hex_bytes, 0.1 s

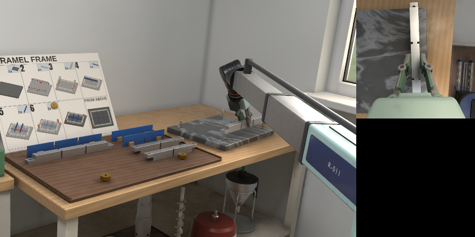R 287 445 1704, 36 82 44, 78 0 -63, 20. Base. Camera 521, 2 26 97, 100 -9 0

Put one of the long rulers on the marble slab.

7F880381B800800800FFF800800800
